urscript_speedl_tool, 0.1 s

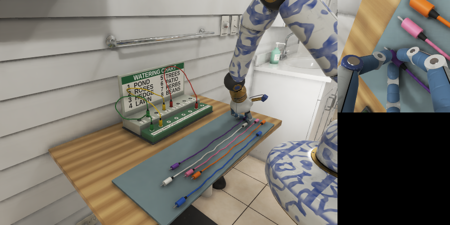R 340 419 860, 41 79 45, -54 61 -58, 11, tips 0 -11 146, 12 7 146, -14 7 146. Base. Camera 446, -1 42 91, 100 1 0

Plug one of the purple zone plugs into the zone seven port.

speedl(in_tool([-0.005, -0.071, -0.090, 0.00, 0.00, 0.00]), a=5)
rq_move(255)
set_thumb([0.000, 0.000, 0.000])
set_index([0.000, 0.000, 0.000])
set_middle([0.000, 0.000, 0.000])
set_base([0.000, 0.000, 0.00])
